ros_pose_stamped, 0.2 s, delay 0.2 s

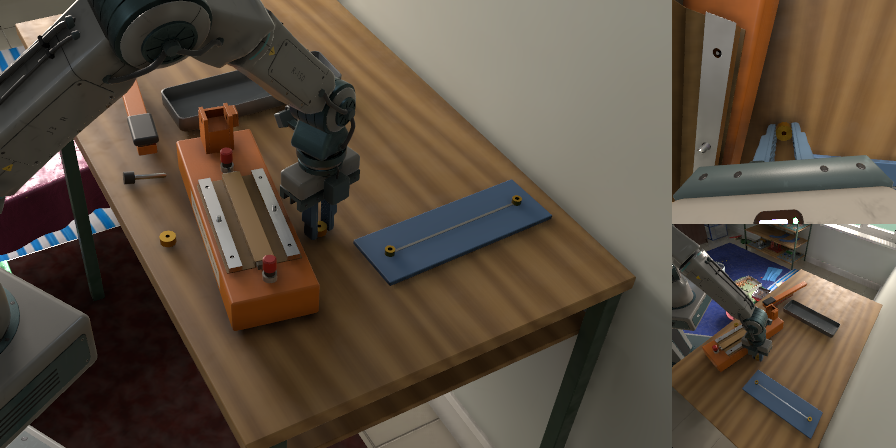R 507 -266 17, 1 0 -100, 96 -30 1, 21. Base. Camera -327 -757 909, 64 36 -68, 52 -86 4
pose: {position: {x: 0.5070, y: -0.2659, z: 0.0173}, orientation: {x: 0.805, y: 0.594, z: 0.004, w: 0.003}}
gripper: {position: 0.0213}
base: {forward: 0.0000, left: 0.0000, turn_left: 0.000}

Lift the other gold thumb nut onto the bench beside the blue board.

pose: {position: {x: 0.5069, y: -0.2658, z: 0.0165}, orientation: {x: 0.804, y: 0.594, z: 0.004, w: 0.003}}
gripper: {position: 0.0353}
